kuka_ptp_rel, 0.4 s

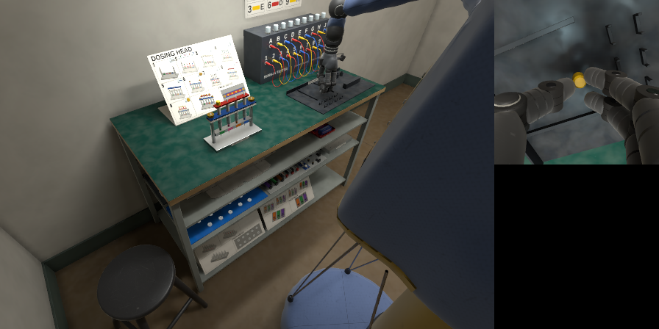R joints 111 66 -127 103 -71 4 -28, 680 -557 845, 0 0 -100, -89 46 0, 9, tips 0 -13 177, 15 17 178, -15 20 178. Torso joints 670. Base. Camera 26 554 1474, 54 -49 -68, -67 -74 -1

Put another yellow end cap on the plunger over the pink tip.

PTP_REL {A1 2.31, A2 -4.02, A3 2.23, A4 4.40, A5 -3.16, A6 1.75, A7 5.69}
GRIP(0.0)
